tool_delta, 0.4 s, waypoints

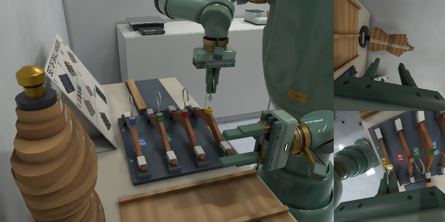R 133 322 717, 0 100 0, -99 0 -17, 3. L 115 298 393, -96 0 -27, 0 -100 0, 52. Base. Camera 487, 0 49 87, 100 0 0

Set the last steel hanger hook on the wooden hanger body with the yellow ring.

R500501501500500500497 L500500500 B500500500
